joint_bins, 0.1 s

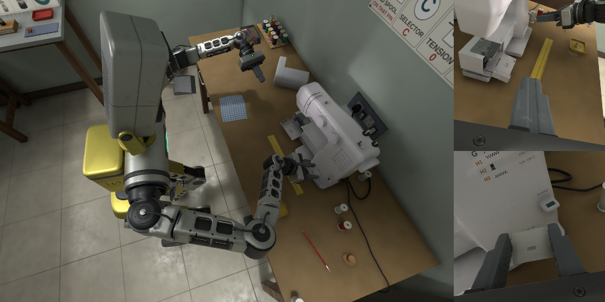R joints 86 25 -106 88 20 -65 -82, 645 -113 105, 88 -10 -47, -12 -99 0, 41. L joints 49 61 -34 71 -47 76 -73, 528 317 204, 32 -88 -34, -94 -34 0, 0. Torso joints 318. Base. Camera 231 -365 923, 9 44 -89, 98 -19 1

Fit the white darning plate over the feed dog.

128 119 130 126 129 127 126 80 128 128 128 128 128 128 128 0 128 128 128 128
